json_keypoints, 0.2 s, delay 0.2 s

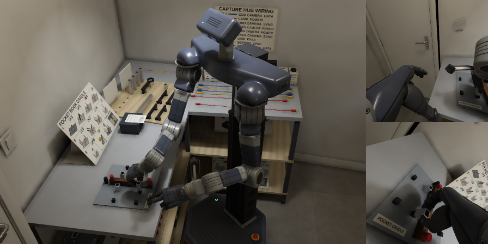R 496 -71 70, -20 -16 -97, 69 -72 -2, 15, tips 15 31 124, 23 61 125, 6 61 125, -10 43 56, -22 42 51. L 502 175 198, 15 -58 -80, -95 15 -28, 96, tips 15 12 123, 23 -106 124, 6 -106 125, -10 -40 66, -21 -39 60. Base. Camera 925 1011 1260, -44 -67 -60, -82 57 -5
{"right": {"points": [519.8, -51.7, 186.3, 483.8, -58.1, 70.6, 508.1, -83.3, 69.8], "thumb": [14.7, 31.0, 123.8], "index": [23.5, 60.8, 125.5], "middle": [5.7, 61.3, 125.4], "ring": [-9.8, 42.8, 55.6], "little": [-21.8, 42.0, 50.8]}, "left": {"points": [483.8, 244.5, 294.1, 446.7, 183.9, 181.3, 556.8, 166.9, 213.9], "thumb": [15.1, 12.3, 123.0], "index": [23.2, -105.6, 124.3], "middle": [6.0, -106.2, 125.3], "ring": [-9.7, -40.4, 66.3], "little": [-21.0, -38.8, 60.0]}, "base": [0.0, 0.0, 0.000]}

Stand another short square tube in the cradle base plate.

{"right": {"points": [519.4, -51.2, 179.3, 488.7, -64.3, 63.6, 503.0, -79.0, 63.2], "thumb": [16.8, 46.3, 118.6], "index": [22.9, 52.4, 122.5], "middle": [5.4, 54.2, 122.7], "ring": [-9.9, 43.0, 55.2], "little": [-21.3, 41.5, 51.2]}, "left": {"points": [483.8, 244.3, 294.2, 446.6, 183.7, 181.5, 556.6, 166.8, 214.0], "thumb": [15.0, 12.0, 123.1], "index": [22.6, -105.7, 124.2], "middle": [5.5, -106.2, 125.3], "ring": [-9.8, -40.6, 66.2], "little": [-21.4, -39.0, 60.6]}, "base": [0.1, 0.0, 0.000]}
